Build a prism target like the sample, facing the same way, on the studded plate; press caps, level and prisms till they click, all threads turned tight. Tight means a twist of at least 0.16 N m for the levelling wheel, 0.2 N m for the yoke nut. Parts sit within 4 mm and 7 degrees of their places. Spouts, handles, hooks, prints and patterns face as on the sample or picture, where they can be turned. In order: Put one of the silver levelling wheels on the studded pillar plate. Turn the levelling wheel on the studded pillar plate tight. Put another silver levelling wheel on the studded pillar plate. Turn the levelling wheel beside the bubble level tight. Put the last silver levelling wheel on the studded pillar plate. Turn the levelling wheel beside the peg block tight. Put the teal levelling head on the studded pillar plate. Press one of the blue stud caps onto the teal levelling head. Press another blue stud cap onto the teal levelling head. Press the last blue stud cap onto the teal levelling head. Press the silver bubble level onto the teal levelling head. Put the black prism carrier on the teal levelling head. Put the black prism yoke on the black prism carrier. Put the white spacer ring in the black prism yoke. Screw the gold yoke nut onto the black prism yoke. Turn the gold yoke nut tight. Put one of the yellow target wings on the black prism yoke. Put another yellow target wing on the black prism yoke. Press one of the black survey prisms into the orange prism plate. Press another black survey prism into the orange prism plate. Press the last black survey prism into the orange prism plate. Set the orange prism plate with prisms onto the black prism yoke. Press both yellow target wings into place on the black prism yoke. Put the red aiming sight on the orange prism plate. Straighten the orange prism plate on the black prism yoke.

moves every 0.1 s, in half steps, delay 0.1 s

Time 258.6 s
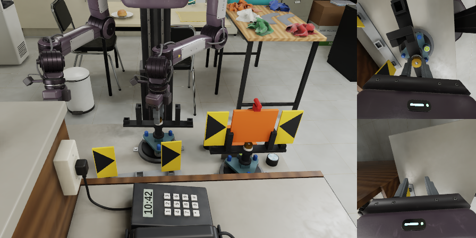C536 R402652446502594466495534594044e425596547 L487657463500600499544500590023e541599533

L501500504502604500500
L501500506502606501500
L501500506502606500500
L501500506502606500500
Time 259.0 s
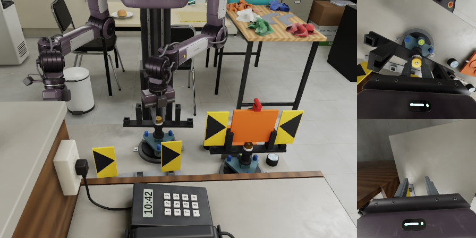C536 R402652446502594466495534594044e425596547 L487657463500600499596500529023e541599535

L501500506502604500500
L501500506502604500500
L503500505502606500500
L503500505502606500500
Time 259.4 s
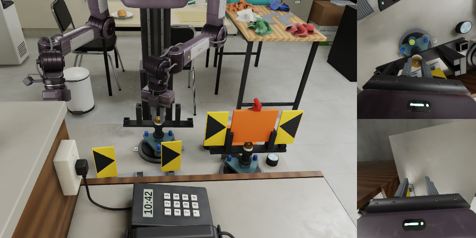C536 R402652446502594466495534594044e425596547 L486657463500600499587500450023e541599536

L503500503501606498500
L503500503501604498500
L503500503501604498500
L503500503501606498500
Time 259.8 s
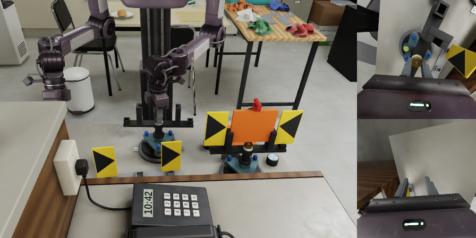C536 R402652446502594466495534594044e425596547 L486657463499600499523499403023e539599535

L505500503502606500500
L505500503502604500500
L503500503500604498500e481498472
L503500503500606498500
